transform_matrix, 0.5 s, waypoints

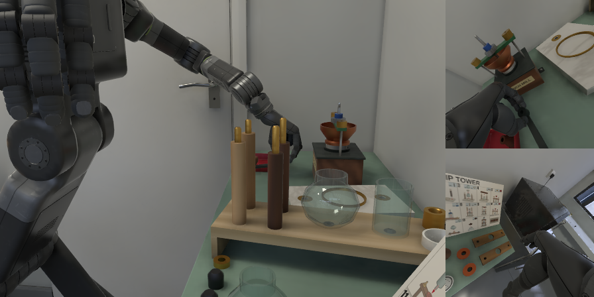R 287 -500 348, 0 0 -100, 50 -87 0, 96, tips 15 -12 123, 21 106 124, 4 106 125, -13 107 122, -28 104 102. L 447 282 66, 0 0 -100, -99 -16 0, 15, tips 15 -31 124, 24 -61 126, 6 -61 125, -10 -40 60, -21 -40 54. Base. Camera 440 -759 377, -15 95 -26, 99 15 -3
right matrix: 0.865 0.501 -0.002 0.287 0.501 -0.865 0.003 -0.500 -0.001 -0.003 -1.000 0.348; gripper: 0.096; thumb: 0.015 -0.012 0.123; index: 0.021 0.106 0.124; middle: 0.004 0.106 0.125; ring: -0.013 0.107 0.122; little: -0.028 0.104 0.102
left matrix: 0.160 -0.987 0.002 0.447 -0.987 -0.160 0.004 0.282 -0.003 -0.003 -1.000 0.066; gripper: 0.015; thumb: 0.015 -0.031 0.124; index: 0.024 -0.061 0.126; middle: 0.006 -0.061 0.125; ring: -0.010 -0.040 0.060; little: -0.021 -0.040 0.054
base: 0.000 0.000 0.000

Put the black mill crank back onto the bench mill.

right matrix: 0.865 0.501 -0.003 0.287 0.501 -0.865 0.003 -0.500 -0.001 -0.004 -1.000 0.349
left matrix: 0.280 -0.960 -0.004 0.476 -0.960 -0.280 0.000 0.281 -0.001 0.004 -1.000 0.184; gripper: 0.001; thumb: 0.017 -0.051 0.117; index: 0.022 -0.050 0.122; middle: 0.005 -0.053 0.121; ring: -0.011 -0.042 0.057; little: -0.021 -0.041 0.051
